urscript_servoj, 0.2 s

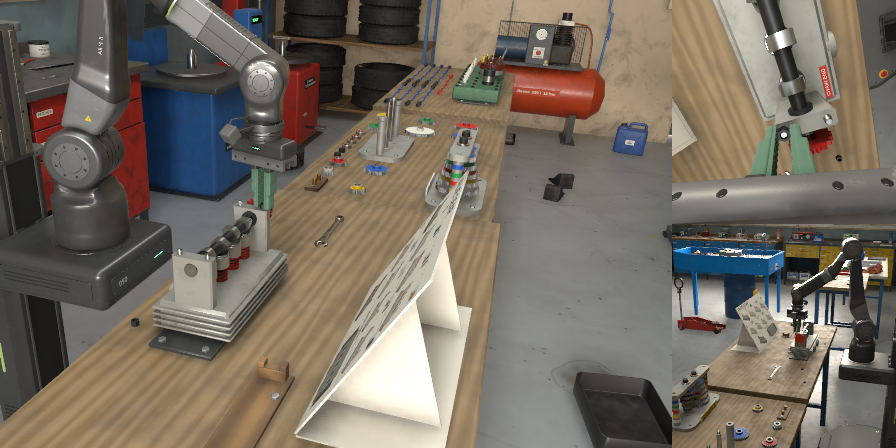R joints -12 19 105 0 56 -65, 432 12 981, 0 0 -100, -97 23 0, 12. Torso joints 445. Base. Camera 840 -980 1400, -24 89 -40, 96 28 5
servoj([-0.2067, 0.3377, 1.8296, 0.0009, 0.9712, -1.1324])
rq_move(227)
set_torso([0.445])
set_base([0.000, 0.000, 0.0000])

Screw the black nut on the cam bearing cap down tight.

servoj([-0.2075, 0.3370, 1.8318, -0.0007, 0.9700, -0.6161])
rq_move(255)
set_base([0.000, 0.000, -0.0001])
